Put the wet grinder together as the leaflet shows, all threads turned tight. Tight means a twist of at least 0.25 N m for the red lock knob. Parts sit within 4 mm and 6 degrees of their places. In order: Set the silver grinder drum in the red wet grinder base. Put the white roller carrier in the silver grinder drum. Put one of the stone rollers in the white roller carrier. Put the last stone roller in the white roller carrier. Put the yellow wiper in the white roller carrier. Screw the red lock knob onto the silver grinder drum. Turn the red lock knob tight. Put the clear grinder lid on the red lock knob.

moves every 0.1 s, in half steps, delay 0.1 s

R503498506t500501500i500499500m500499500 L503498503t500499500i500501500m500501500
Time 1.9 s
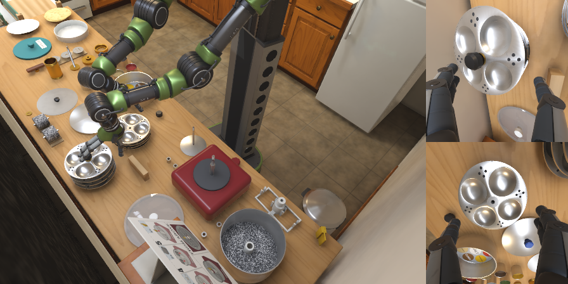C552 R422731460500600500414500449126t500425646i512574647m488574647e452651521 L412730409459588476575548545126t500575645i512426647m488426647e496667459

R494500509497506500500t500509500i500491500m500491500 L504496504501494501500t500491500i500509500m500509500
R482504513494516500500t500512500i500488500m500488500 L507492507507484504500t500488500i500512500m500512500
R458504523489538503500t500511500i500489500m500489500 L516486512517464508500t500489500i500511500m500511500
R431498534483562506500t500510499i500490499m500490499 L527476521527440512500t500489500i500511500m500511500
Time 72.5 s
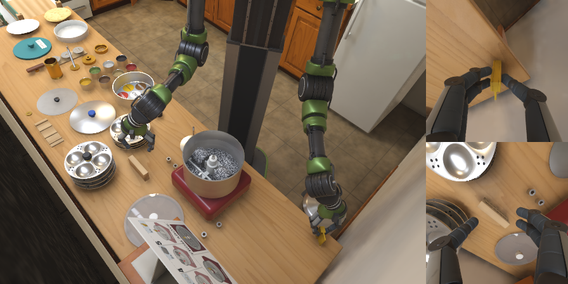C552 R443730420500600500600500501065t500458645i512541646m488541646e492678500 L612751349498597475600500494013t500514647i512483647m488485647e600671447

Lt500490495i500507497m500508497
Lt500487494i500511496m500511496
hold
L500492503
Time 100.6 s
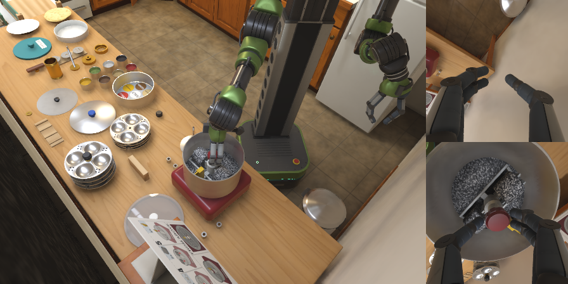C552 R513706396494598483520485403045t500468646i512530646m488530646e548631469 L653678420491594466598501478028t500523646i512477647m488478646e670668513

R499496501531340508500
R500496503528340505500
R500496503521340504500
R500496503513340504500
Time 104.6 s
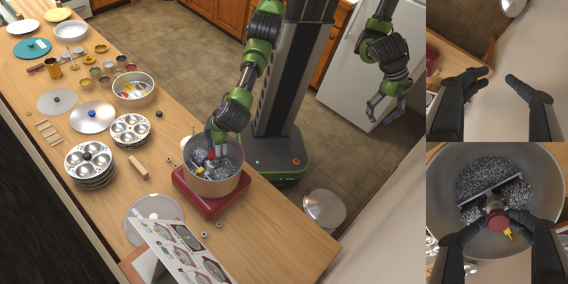C552 R513706397493599485530487406033t500475645i512525647m488527647e551633470 L653678420491594466598501478028t500523646i512477647m488478646e670668513

R504498504483652475500
R503496503487652470500
R503496503491654469500
R503496500497654469500
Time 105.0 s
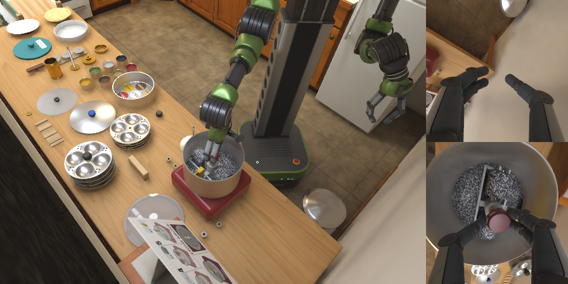C552 R514706397491598482450480415034t500476645i512525647m488527647e544628469 L653678420491594466598501478028t500523646i512477647m488478646e670668513

R501496499502654469500
R501496499508654472500
R501496499512654473500
R501496499514654477500
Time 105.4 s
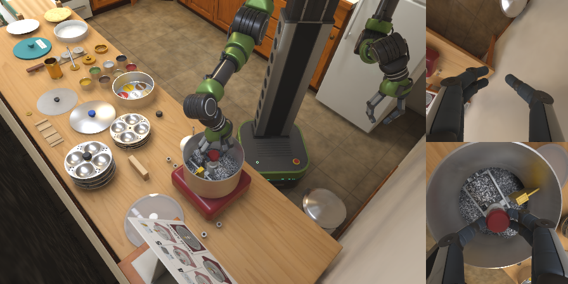C552 R514706396494599491402492480034t500474645i512524647m488526646e539630473 L653678420491594466598501478028t500523646i512477647m488478646e670668513

R501496499511656483500
R503496500505656489500
R501496501498656493500
R501496501496656496500m500496500
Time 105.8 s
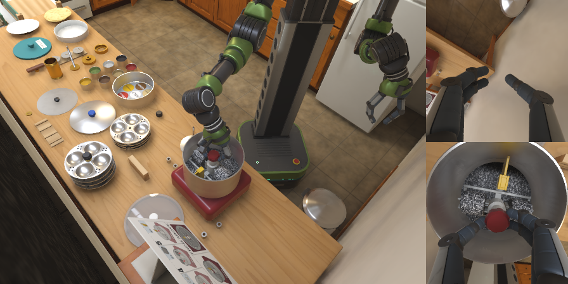C552 R513707396498600502419497559033t500474646i512524646m488525646e541642481 L653678420491594467598501478028t500523646i512477647m488478646e670668513

R501496501494646497500
R501496501493628499500
R501496501494594500500
R501494501494558500500
